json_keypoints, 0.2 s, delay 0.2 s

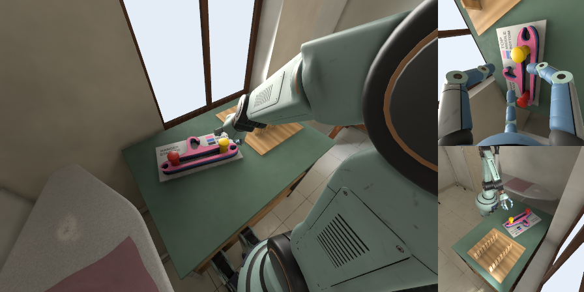R 385 -151 218, 54 -19 -82, -43 77 -47, 63, tips 0 -40 146, 34 20 146, -34 20 146. Base. Camera 40 163 668, 52 -40 -75, -61 -80 0
{"arm": {"points": [319.5, -127.5, 316.4, 402.9, -182.6, 238.0, 367.0, -118.8, 198.9], "thumb": [0.0, -39.6, 146.0], "index": [34.1, 19.7, 146.4], "middle": [-34.1, 19.9, 146.4]}, "base": [0.0, 0.0, 0.000]}

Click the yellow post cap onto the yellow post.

{"done": true}
